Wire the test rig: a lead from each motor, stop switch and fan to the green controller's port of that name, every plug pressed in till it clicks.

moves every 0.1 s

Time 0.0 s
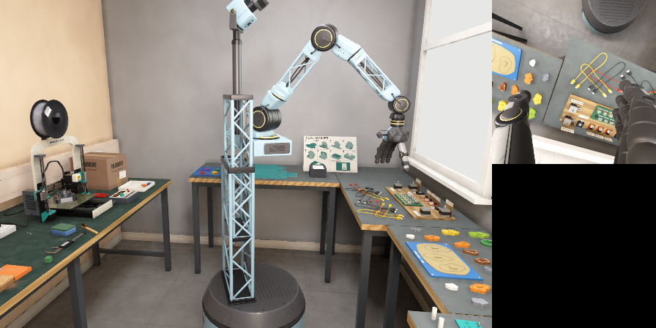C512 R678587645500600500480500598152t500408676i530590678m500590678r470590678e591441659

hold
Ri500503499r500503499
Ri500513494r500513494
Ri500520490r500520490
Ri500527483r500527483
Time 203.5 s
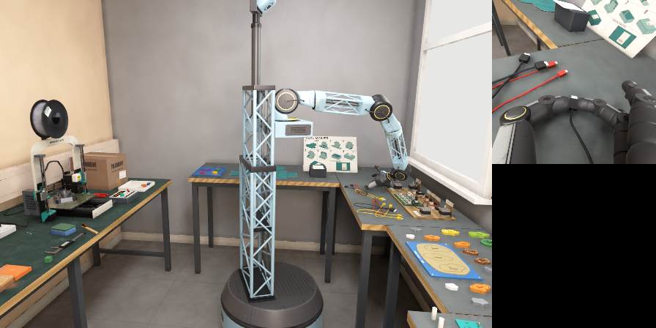C512 R704656790458551575576475560010t500481659i530594677m500515661r470594676e678524705

Rt500496500i500517491m500505500r500517491
Rt500496499i500519489m500506499r500520489
Rt500497499i500516490r500516490
Ri500513490m500502500r500513491
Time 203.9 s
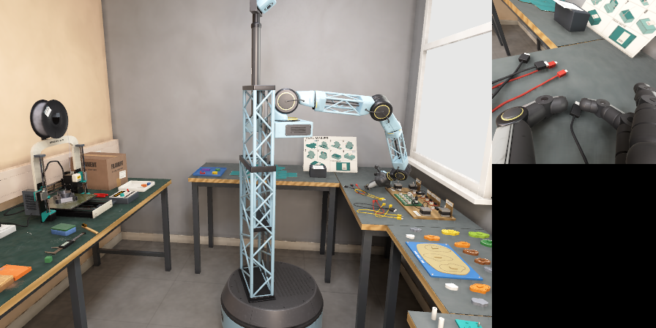C512 R704656790458551575576475560019t500477658i530612667m500520660r470613666e678524704

Ri500511491r500510492
Ri500508493r500508494
Ri500505496r500505496
hold
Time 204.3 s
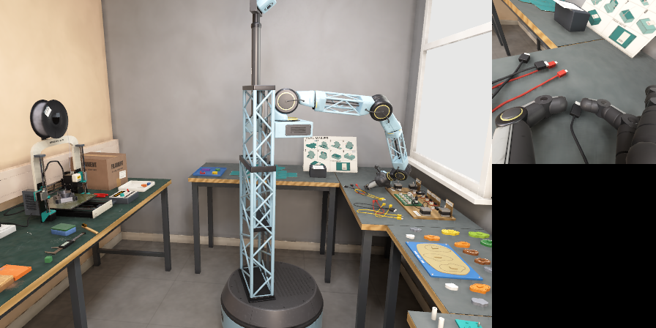C512 R704656790458551575576475560020t500477658i530624658m500521660r470624658e678524705

R500498500
R500494500
R500487500
R500479500t500501500
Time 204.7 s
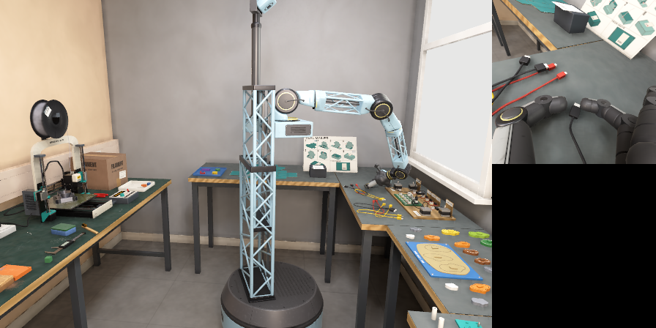C512 R704653790458551575576475560021t500477658i530625657m500521660r470624657e679521704

R500477500
R499486500
hold
hold
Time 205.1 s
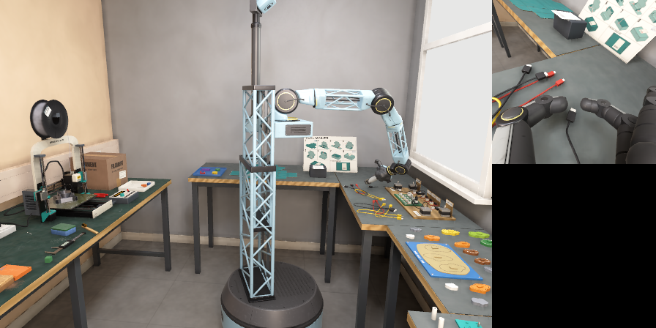C512 R704647790458551575576475560020t500478658i530625657m500521660r470624657e679515703

hold
R502501498497504497500m500499499
R503502496494509493500t500502499i500498501m500496498r500497502
R503502493491515492500t500501500i500499500m500498499r500500499
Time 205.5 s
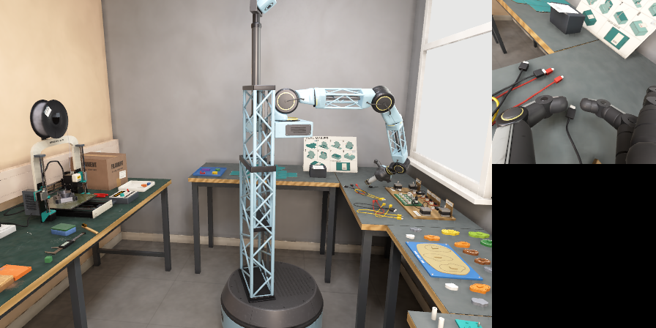C512 R705648789465556575579473556018t500478658i530624658m500519659r470623658e679511701

R504503491490520493500t500502499i500498502m500496499r500498502
R505504490492522500500t500500501i500502498m500501501r500503498
R505506490495520507500
R506506492498515510500r500501499
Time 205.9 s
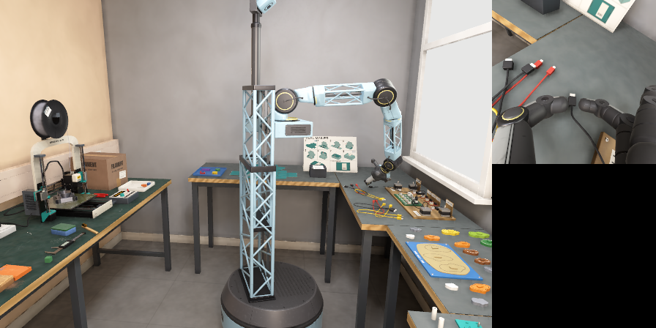C512 R708650786488565575592479533016t500479658i530622660m500518660r470625657e677504691

R505504495500509510500
R503502497501504507500i500503497
Ri500503497
Ri500503497
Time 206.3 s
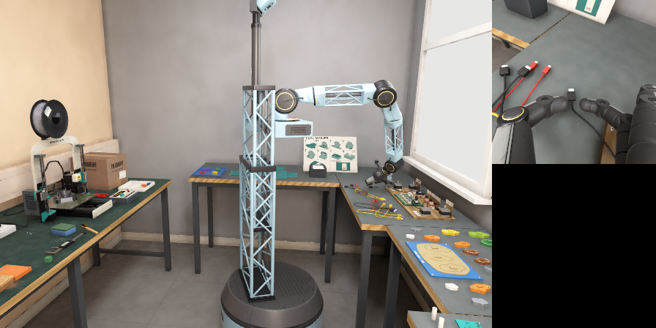C512 R709651784488563576596488525017t500478658i530619662m500519660r470625657e677506692

Ri500503497
R499501501i500503497
R499509504
R498517508500499500500e502515509
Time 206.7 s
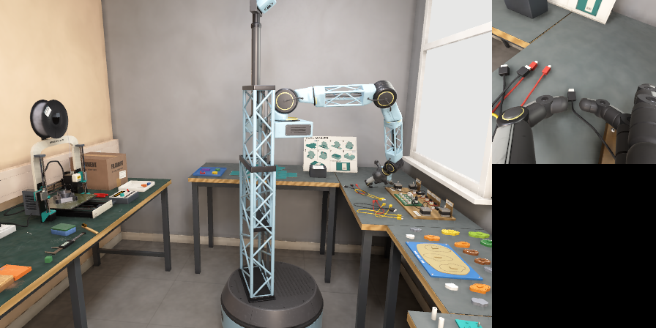C512 R709652785488563576596488525017t500478658i530616664m500519660r470625657e677507692

R498518508e502515511
R499514506i500506495
R499508502
hold
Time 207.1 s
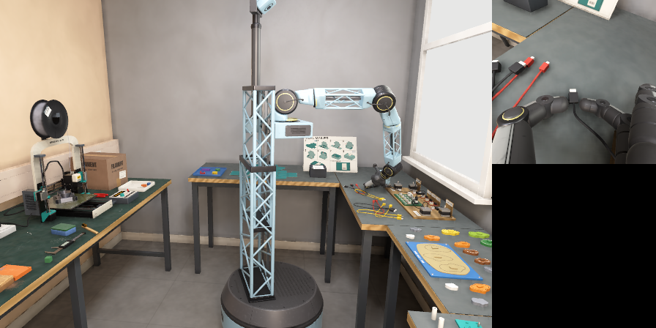C512 R708658787487563576596488526017t500479658i530617663m500519660r470626656e678512695

Ri500505496
Ri500505496r500498501
Ri500505496r500498502
R500502500500500500500i500504496
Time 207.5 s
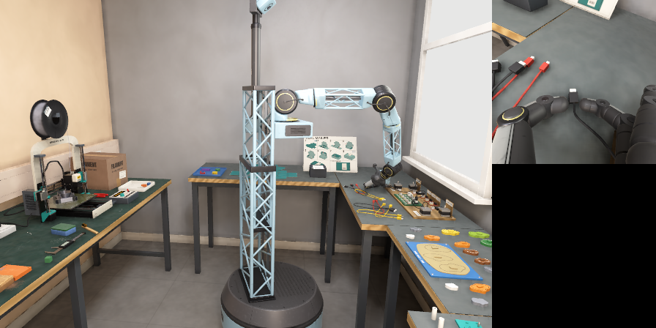C512 R708658787487563576596488526017t500479657i530622659m500519660r470626656e678512695

R500501500t500501500m500499500
Rt500504500i500502498m500495500r500499501
hold
R500501500t500504500m500495500
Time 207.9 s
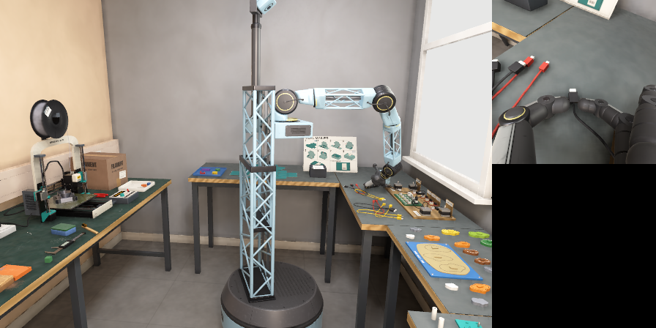C512 R708658787487563576596487526011t500481657i530621660m500516660r470625656e678512695

Rt500504500m500495500
Rt500502499m500494497r500499501
Rt500508495i500499500m500484490r500496504
Rt500515490i500496503m500474482r500492507
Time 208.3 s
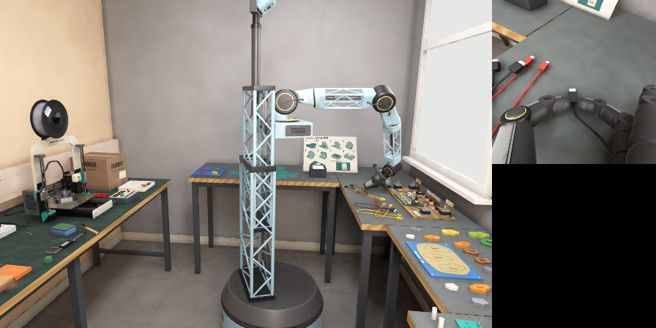C512 R708658787487563576596487526010t500482658i530620661m500515661r470625657e678512695

Rt500517489i500493505m500472480r500491507
Rt500518488i500494504m500470479r500491507
Rt500519488i500497502
R498498500i500499500r500492506
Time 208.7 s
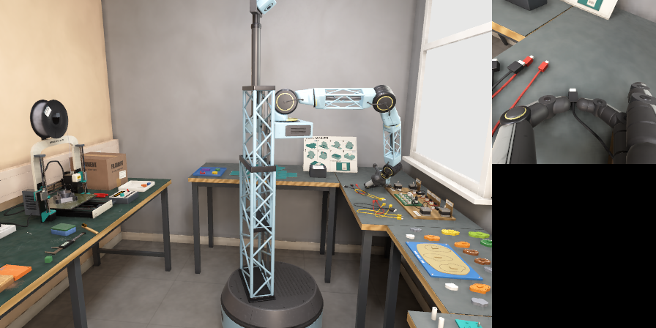C512 R709658787488563576596487526009t500482658i530607671m500515661r470621660e678512695

R498494500
R499488501r500492506
R500484501r500492506
R501488500t500516489i500504497m500475483r500492505
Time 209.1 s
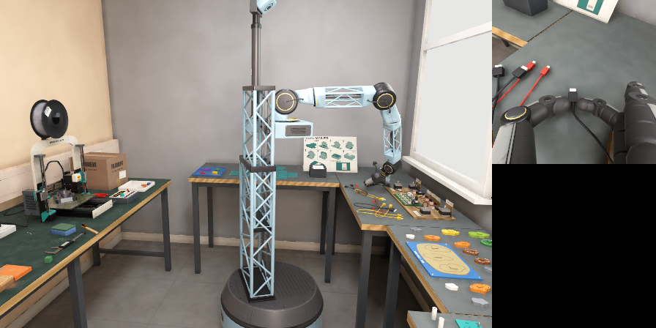C512 R708653787487563576596487526009t500482659i530602674m500514661r470613666e678508694

Rt500513492i500503498m500480488r500492505
Rt500509494m500485491r500492505
Ri500505497r500492505
R500496500r500492504
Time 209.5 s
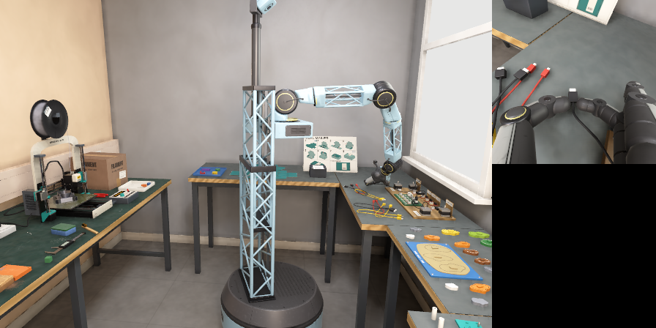C512 R708652787487563576596488526009t500482658i530601674m500514661r470603673e678507694

R501482498497498498500
R503467495493495495500i500505497r500495502
R507459489487491492500t500510494m500484491r500496502e493441518
R511458483483488489500e489437519
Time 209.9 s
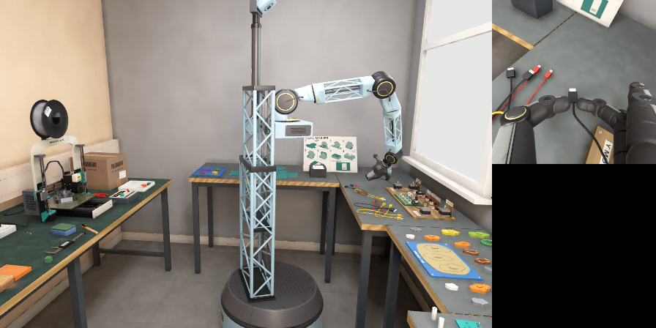C512 R710641785487571569593484534009t500482658i530606672m500514661r470596676e676491698

R516463475480485486500t500512492m500481488r500499500e486439523
R519472468478483483500t500514491m500478486e484444536
R523480465478481481500t500516490m500476484
R523487464478480480500t500517489m500473482
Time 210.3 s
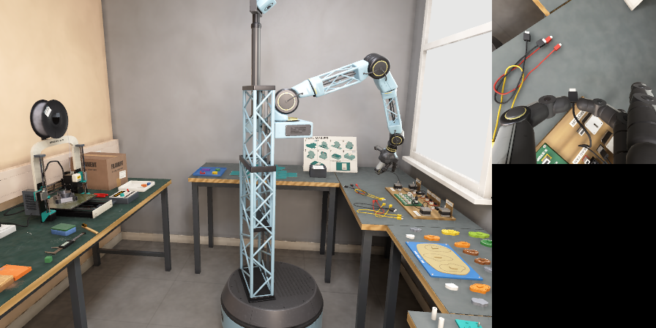C512 R718629772494590543576477560009t500482658i530607671m500514661r470594676e670468710

R523493461479480478500t500519487m500471479
R523496461480480477500
R522499461481481476500
R522501461482481474500
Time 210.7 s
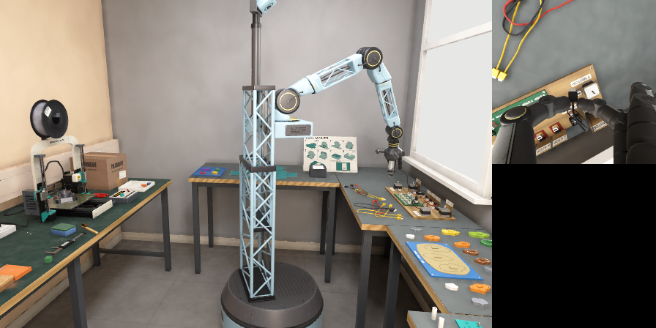C512 R728627755517597518547476585009t500482658i530608671m500514661r470595676e665458722

R522503459483481473500
R523504457484482473500
R522514459485485473500
R519528465486487474500e516540518
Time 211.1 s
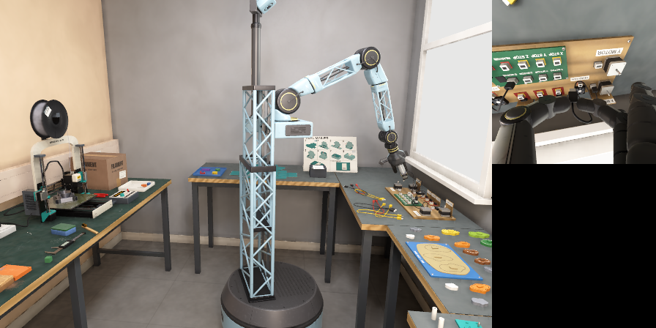C512 R739630737550587506515484598009t500482658i530608671m500514661r470595676e665461728

R512536476490490480500e518548515
R505534488495495489500e514541511
R501524497498499496500e508526508
R499512500
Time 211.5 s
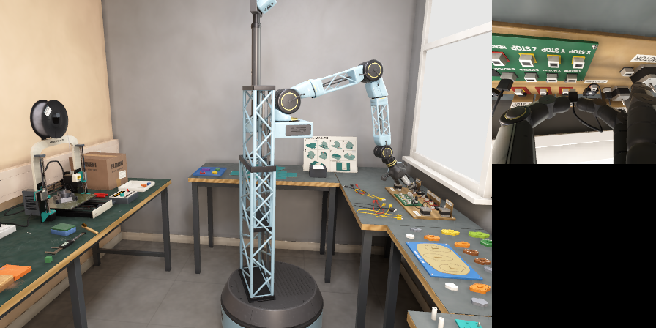C512 R742643731564577505504491599009t500482658i530608671m500514661r470595676e671476731

R500503500t500518488m500473481r500499501
Rt500515491i500498501m500477486r500496502
Rt500511493i500497502m500482490r500494503
Rt500509494i500499501m500485491r500497501
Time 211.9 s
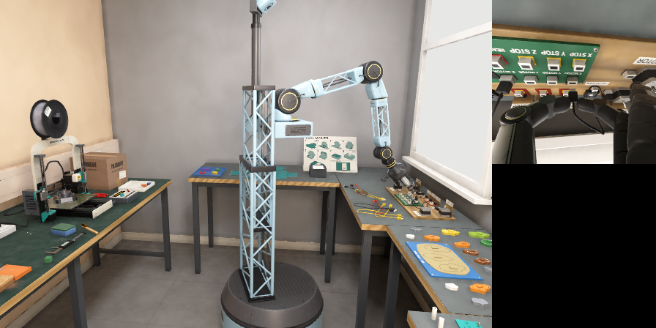C512 R742643731564577504504491600009t500482659i530606672m500514661r470591678e671477732

R499502500r500501500
R499506500500499499500i500501499m500485491r500503499
R499507500
R499504500
